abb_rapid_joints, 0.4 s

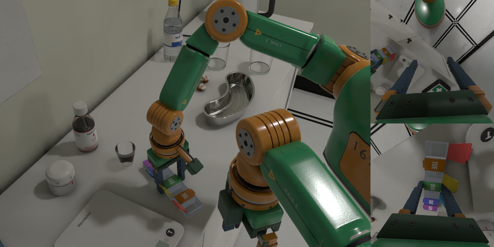R joints -65 144 17 92 -65 44 -77, 348 -296 20, -9 -12 -99, 94 30 -13, 47. L joints 102 9 -83 91 102 -98 84, 329 -4 196, 0 0 -100, 0 100 0, 80. Torso joints 789. Camera 514 243 699, -25 -71 -66, -95 32 3
T_ROB_R: MoveAbsJ [-65.3,143.6,17.2,92.2,-64.8,44.1,-77.4], vmax, fine, tool0;
T_ROB_R: g_MoveTo 46.7;
T_ROB_L: MoveAbsJ [101.5,8.8,-83.3,91.5,101.7,-98.0,84.2], vmax, fine, tool0;
T_ROB_L: g_MoveTo 80.0;
Set_torso [788.6];

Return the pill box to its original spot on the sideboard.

T_ROB_R: MoveAbsJ [-62.1,140.7,19.4,94.3,-67.1,48.5,-76.6], vmax, fine, tool0;
T_ROB_R: g_MoveTo 40.7;
T_ROB_L: MoveAbsJ [101.5,8.8,-83.3,91.6,101.7,-98.0,84.3], vmax, fine, tool0;
